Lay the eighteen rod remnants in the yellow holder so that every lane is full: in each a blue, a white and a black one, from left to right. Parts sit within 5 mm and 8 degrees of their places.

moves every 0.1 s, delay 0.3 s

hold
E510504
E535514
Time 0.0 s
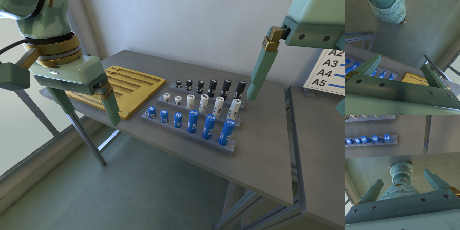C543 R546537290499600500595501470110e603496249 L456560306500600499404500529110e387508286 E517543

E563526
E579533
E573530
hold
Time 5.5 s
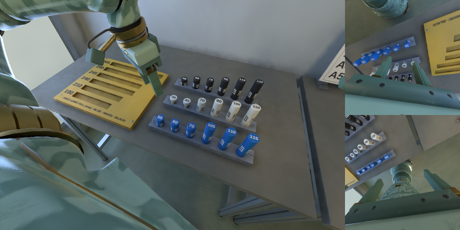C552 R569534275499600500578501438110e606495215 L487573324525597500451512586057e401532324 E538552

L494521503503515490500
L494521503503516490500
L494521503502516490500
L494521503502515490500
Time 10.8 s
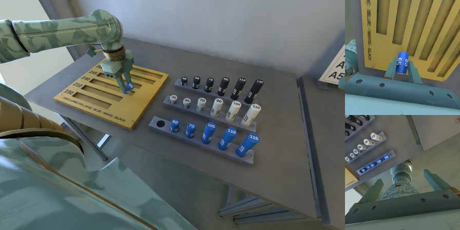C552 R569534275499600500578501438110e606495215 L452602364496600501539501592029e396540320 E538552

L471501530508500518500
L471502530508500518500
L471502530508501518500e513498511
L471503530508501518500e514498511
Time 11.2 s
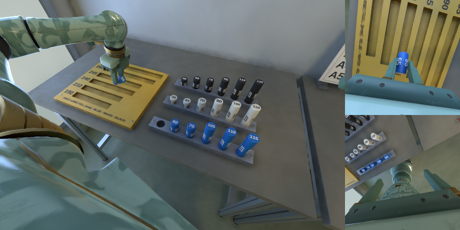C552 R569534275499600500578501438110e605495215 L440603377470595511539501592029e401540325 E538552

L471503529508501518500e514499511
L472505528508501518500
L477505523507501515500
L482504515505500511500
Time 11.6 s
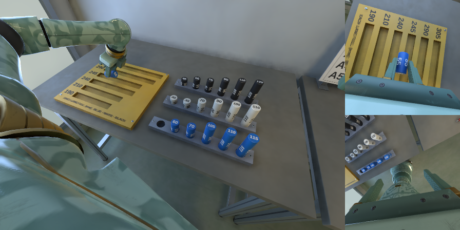C552 R569534274499600500578501438110e606495215 L426604391445581522540501592029e406539329 E538552

L489503507503500507500
L494502503
L498501501
hold
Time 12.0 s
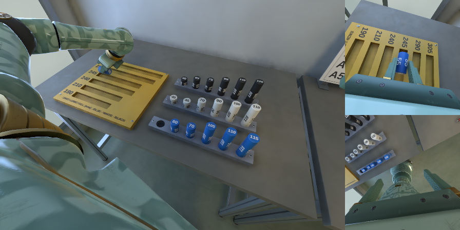C552 R568534274499600500578501438110e605495215 L420606396435571527539501592029e410540332 E538552

hold
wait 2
L493506503501500501500
L487512505
L485515506
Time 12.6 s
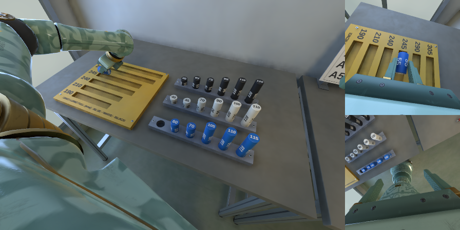C552 R568534274499600500578501438110e605495215 L419606396435571527540501592029e410540332 E538552

L487514505
L492512503
L496508501500501500513
L498504500
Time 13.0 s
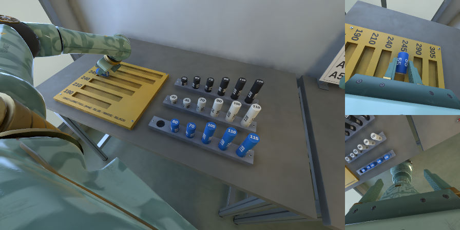C552 R568534274499600500578501438110e605495215 L414612399434570527539501592029e411542332 E538552

L499501500
hold
hold
hold
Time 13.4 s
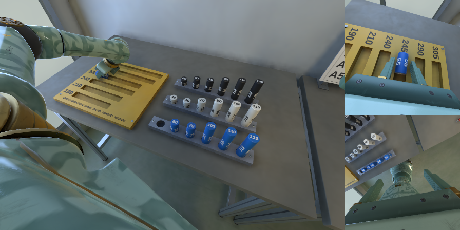C552 R568534274499600500578501438110e605495215 L413614399434570528540501592042e411543332 E538552

L501489499499500496500
L504479497497500491515
L514477488495500487500
L525482477493500485500
L533488470492499484500
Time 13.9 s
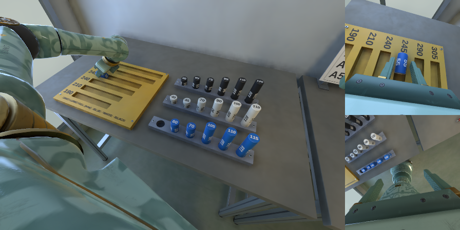C552 R568534274499600500578501438110e605495215 L414610399439574527540500592057e408541330 E538552

L536493467492499483500
L538496465492500482500
L538497464492500482500
L538498464492499482500
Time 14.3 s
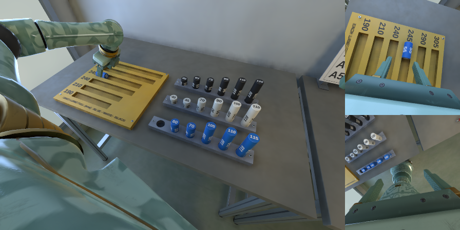C552 R568534274499600500578501438110e605495215 L426605388457588518540500592057e402540326 E538552

L538499463491499482500
L538499463491500481500
L538500463491500481500
L538500463491500481500
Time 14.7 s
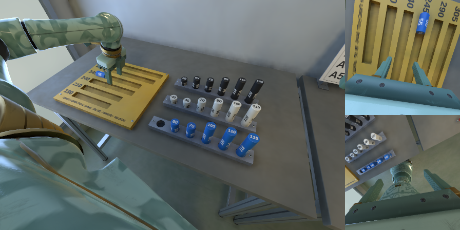C552 R568534274499600500578501438110e605495215 L442604373481598508540500592057e398540322 E538552

L538500463491500482500
L538500463492500482500
L539501463492500481500
L539501463491500481500
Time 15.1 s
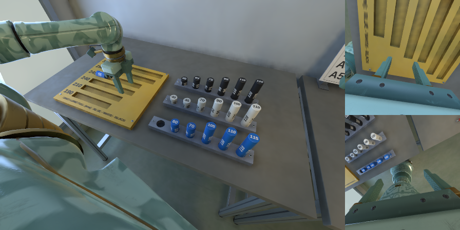C552 R568534274499600500578501438110e605495215 L457603358507600496540500592057e395541319 E538552

L538501462491500481500
L539502463492500481500
L539503463492500481500
L540504463491500481500
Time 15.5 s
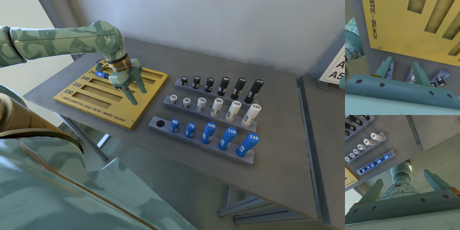C552 R568534274499600500578501438110e605495215 L473604343532594485540501592057e393542317 E538552

L538505465492500482500
L532506472493500485500
L524506480495499489500
L514505488497499493500
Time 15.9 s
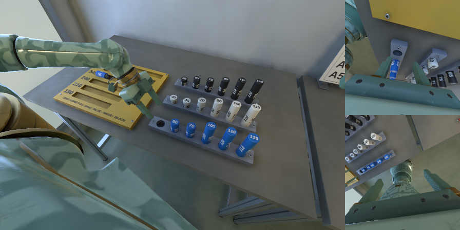C552 R568534274499600500578501438110e605495215 L490605328555580475540501592057e394542318 E538552

L507504494498500496500
L503502497
hold
hold
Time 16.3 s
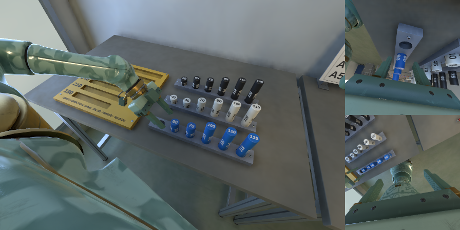C552 R568534274499600500578501438110e605495215 L496608322563572472540501592057e396543320 E538552

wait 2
L504505497
L509509494
L510511494500500499500
L509509494500500499482
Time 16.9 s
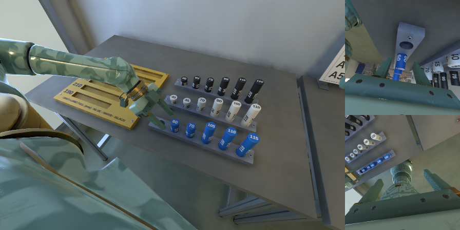C552 R569534274499600500578501438110e605495215 L497609322564572472540501592057e397543321 E538552

L506506496
L503503498
hold
hold
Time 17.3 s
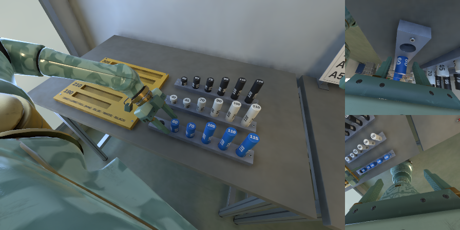C552 R568534274499600500578501438110e605495215 L501612320564571471540501592038e400545324 E538552

L500499500500500500462
hold
hold
L500500499
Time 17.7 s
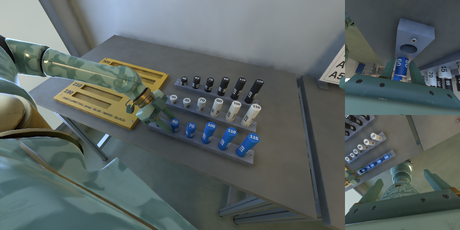C552 R568534274499600500578501438110e605495215 L501613320564571472540501592029e401545324 E538552

hold
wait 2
L500487500
L498476501500500501500
L490475505502500505500
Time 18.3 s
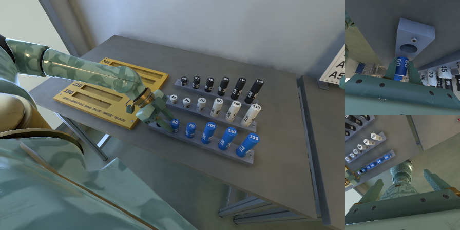C552 R568534274499600500578501438110e605495215 L501613319564571471540501592029e401545324 E538552

L481480510504500510500
L470485516506500514500
L463489521507500517500
L460491523507500518500
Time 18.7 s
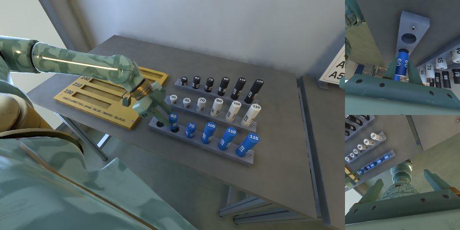C552 R568534274499600500578501438110e605495215 L497604322559576474540501592029e397543321 E538552

L460493523508500518500
L459495523508501518500
L459496523508501518500
L459497523507500519500
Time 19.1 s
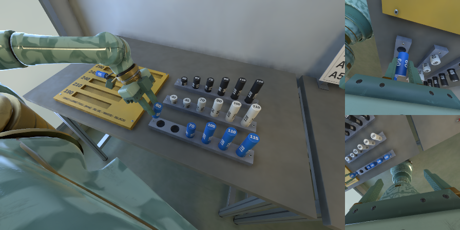C552 R568534274499600500578501438110e605495215 L482600331539590483539501592029e392541316 E538552

L459498523507500519500
L460499523508500519500
L460500523508500518500
L459501523508500518500
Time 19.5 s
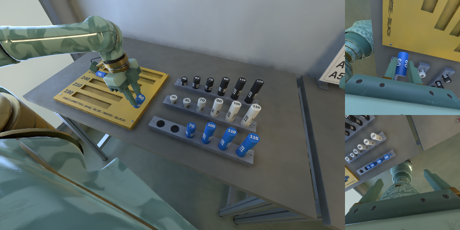C552 R568534274499600500578501438110e605495215 L465598341515599493540501592029e391541315 E538552

L459501523508500519500
L460502523508500519500
L460502522507500518500
L460503522507500518500
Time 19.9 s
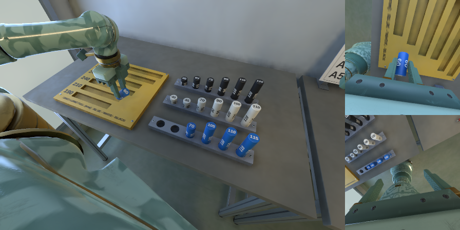C552 R569534274499600500578501438110e605495215 L448599350489599504540501592029e390540314 E538552

L460504522508500519500e500504500
L461506522508500519500
L461506522508500518500
L461507522508501518500
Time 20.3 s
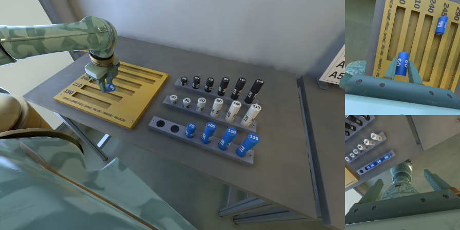C552 R568533274499600500578501438110e605494215 L429599361461591516540501592029e390540314 E538552

L462508520508501518500
L469509516506500515500
L478508512505500511500
L486505507503501507500
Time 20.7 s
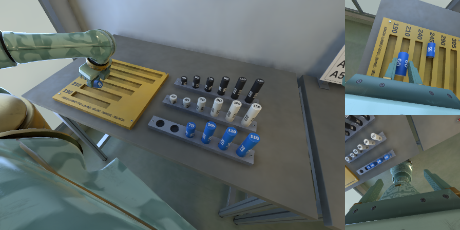C552 R568533274499600500578501438110e605494215 L415602369443578524540501592029e390541314 E538552

L493502503
L497501500500500501500
hold
hold
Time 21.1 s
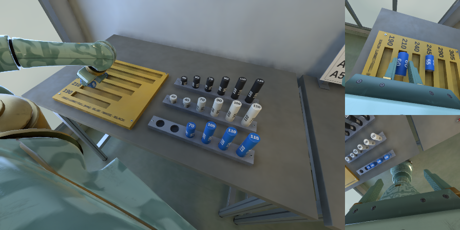C552 R568533274499600500578501438110e605494215 L409604372435571528540501592029e391541315 E538552

hold
hold
L494506502501500500500
L488513505
L486516506
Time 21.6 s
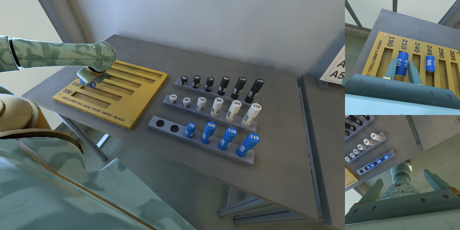C552 R568533274499600500578501438110e605494215 L409605372434570528540501592029e391541315 E538552

L488515506
L492512503
L496509501500500500513
L498504500
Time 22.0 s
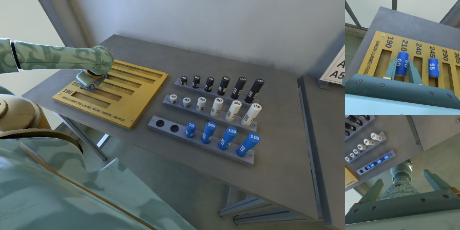C552 R568533274499600500578501438110e605494215 L404611375434570528540501592029e391542315 E538552

L499501500
hold
hold
hold
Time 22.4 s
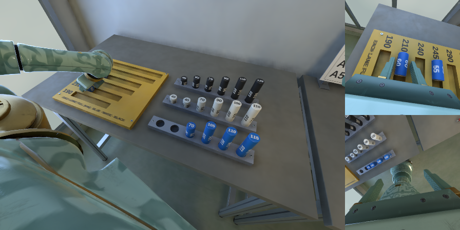C552 R568533274499600500578501438110e605494215 L402613375434570528540501592042e392542315 E538552

hold
L501489499499500496500
L505479497497500492514
L518477490495500488500
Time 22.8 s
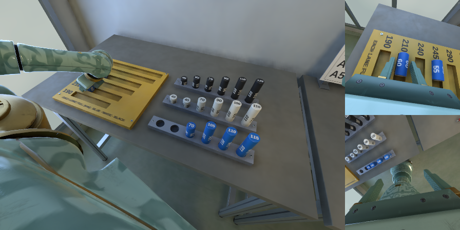C552 R568533274499600500578501438110e605494215 L402613375434570528540501592042e392542315 E538552

L532482483493500485500
L542488477493500483500
L547493475492500482500
L548496473492500482500
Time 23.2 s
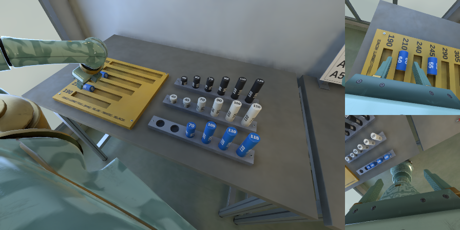C552 R568533274499600500578501438110e605494215 L410605371446581523540500592056e388540311 E538552

L549497473492500482500
L549497473492500482500
L549498473491500481500
L549499472491499481500
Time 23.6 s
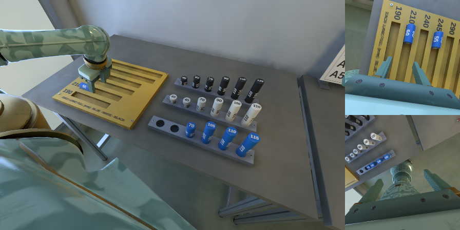C552 R568533274499600500578501438110e605494215 L429603360469594514540500592056e388539311 E538552

L550499472492499481500
L550499472492500481500
L550499472492500481500
L550500472492500481500
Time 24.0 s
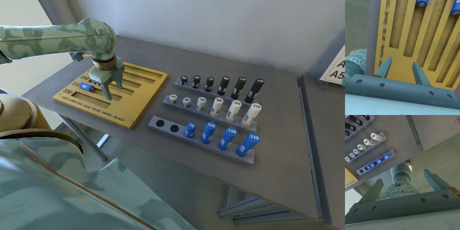C552 R568533274499600500578501438110e605494215 L452602348497600501539500592056e390539313 E538552

L551500472492500481500
L551501472492500481500
L550501472492500481500
L550501472492500481500
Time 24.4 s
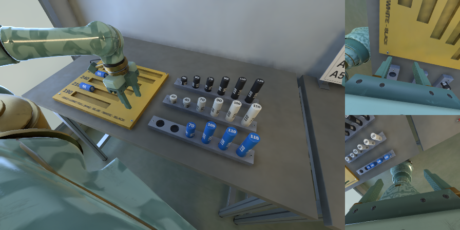C552 R568533274499600500578501438110e605494215 L470602338520598491540500592056e392540316 E538552

L550502472491500481500
L551503472492500481500e517506517
L549504473492500482500e520506517
L540504478494500485500e517508514
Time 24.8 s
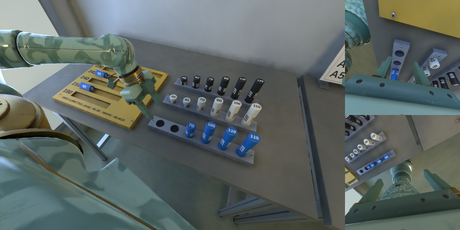C552 R568533274499600500578501438110e605494215 L491603326544587480540500592056e397543321 E538552

L529507483495500489500
L517505490497500492500
L509503495
hold
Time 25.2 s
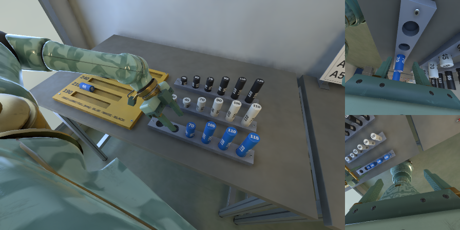C552 R568533274499600500578501438110e605494215 L507605317561574473540501592056e404546327 E538552

L501501499500500499500
hold
hold
hold
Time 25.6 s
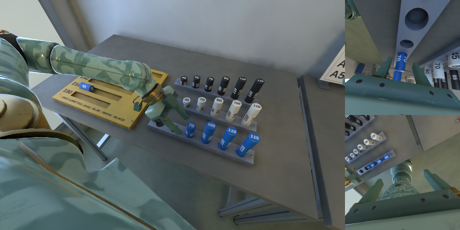C552 R568533274499600500578501438110e605494215 L510606316564572472540500592056e405547328 E538552

L504505497499500500500
L509510495
L510512495
L509510495500500500482
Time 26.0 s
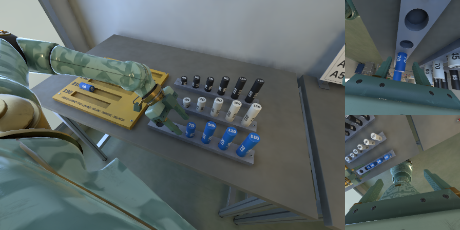C552 R568533274499600500578501438110e605494215 L511607315564571471540501592056e406547328 E538552

L506507496
L503504498
hold
hold
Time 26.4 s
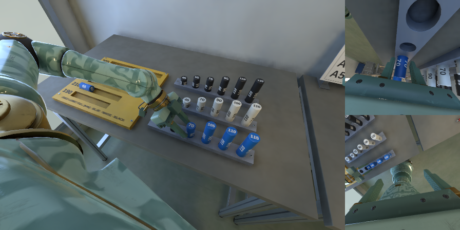C552 R568533274499600500578501438110e605494215 L514611314564571471540501592038e410550331 E538552

L500500499500500500462
hold
hold
hold
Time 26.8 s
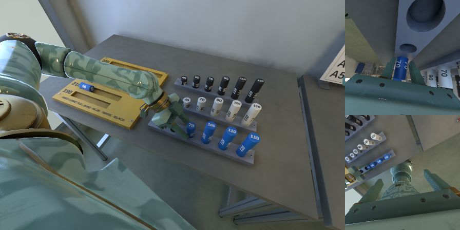C552 R568533274499600500578501438110e605494215 L514612314564571471540501592029e410550331 E538552

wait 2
L500488500
L498476501
L488474505502500505500
L476480510504500510500
L464485514506500514500
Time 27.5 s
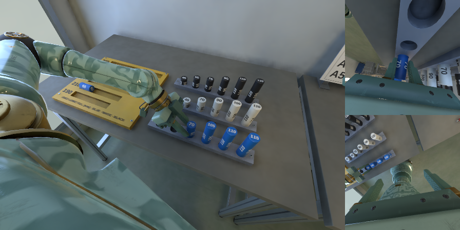C552 R568533274499600500578501438110e605494215 L514607314564571471540501592029e409548330 E538552

L456489518507500516500
L452492520507500518500
L451493520508500519500
L452495520508501519500
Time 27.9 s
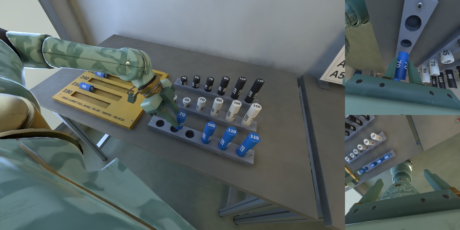C552 R568533274499600500578501438110e605494215 L501600319550583478539501592029e402543325 E538552

L452497520507501518500
L451498521507500518500
L451498521508500519500
L451499520508500519500
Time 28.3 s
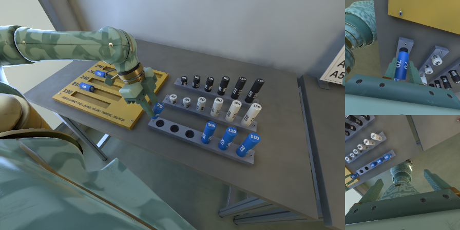C552 R568533274499600500578501438110e605494215 L481598328527595487540501592029e395541319 E538552

L452500519508500519500
L451501520508500519500
L451501520508500519500
L451502520507500518500e492501491
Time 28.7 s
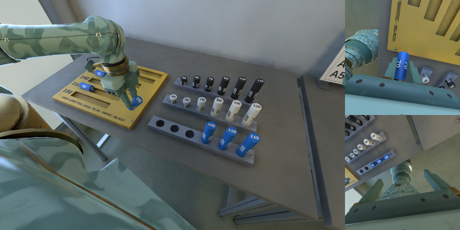C552 R568533274499600500578501438110e605494215 L461598336502600498540501592029e391540314 E538552

L452503520508500518500e492502491
L452504520508500519500e494501492
L452504519508500519500e495500493
L452505519508500519500
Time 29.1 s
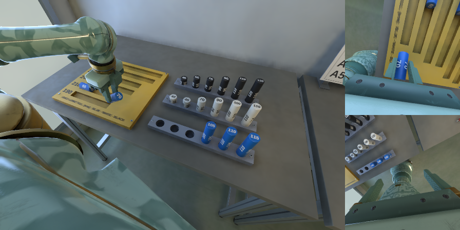C552 R568533274499600500578501438110e605494215 L441598345477597509540501592029e387540310 E538552

L453506519508500518500
L453508519508500518500
L455508518508500518500
L462508515506500515500
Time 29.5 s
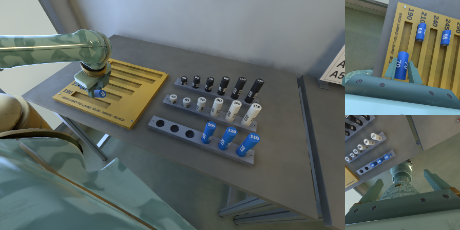C552 R568533274499600500578501438110e605494215 L421601353453586519540501592029e385540307 E538552

L473507511505501511500
L484505506503501507500
L492502503
L497501501501500501500
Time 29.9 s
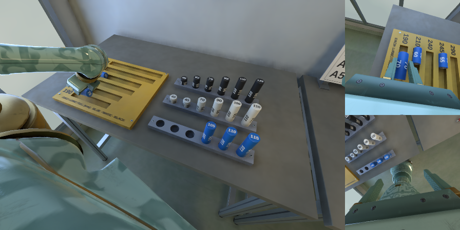C552 R568533274499600500578501438110e605494215 L406605359437573526540501592029e385539306 E538552

hold
hold
hold
hold
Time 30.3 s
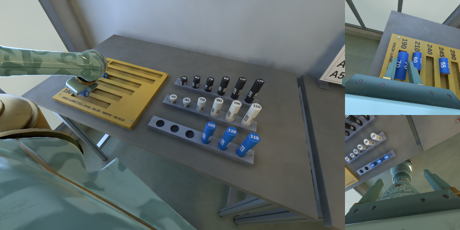C552 R568533274499600500578501438110e605494215 L404605360435570528540501592029e385539306 E538552

L493505502
L487511504
L485515505
L487514505e500504500
L492511503e500504500
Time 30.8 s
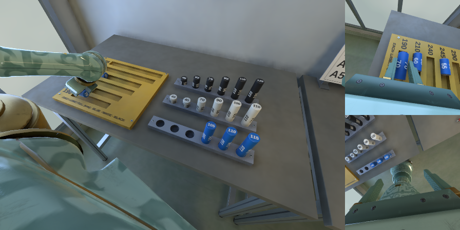C552 R568533274499600500578501438110e605494215 L401608361435570527540501592029e385539306 E538552

L496507502501500500513
L498504500
hold
hold
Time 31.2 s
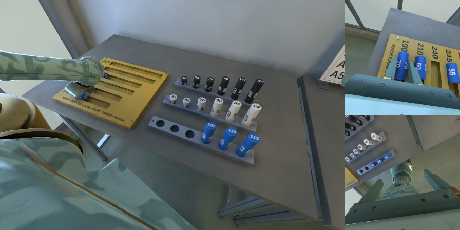C552 R568533274499600500578501438110e605494215 L397613363434570528540501592030e385541306 E538552

hold
hold
L501489499498500496500
L505479498496500492514
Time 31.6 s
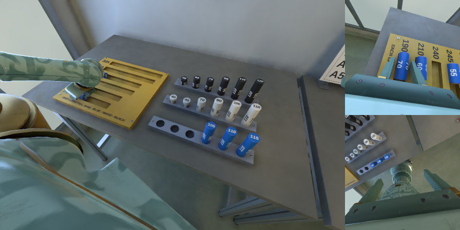C552 R568533274499600500578501438110e605494215 L397613363434570528540501592042e385541306 E538552

L518477492495500488500
L534482485494500486500
L545487481494500485500
L550491480493499484500e503503506
